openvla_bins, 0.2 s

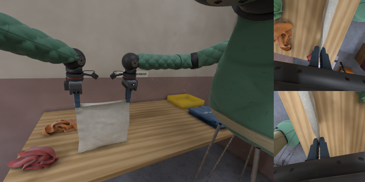R -51 49 680, -10 93 35, -40 -36 84, 6. L -279 62 575, -10 93 36, 39 37 -84, 6. Base. Camera 531, 7 -96 -28

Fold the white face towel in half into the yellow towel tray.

138 105 141 129 128 129 16 138 105 141 129 128 128 17 128 128 128
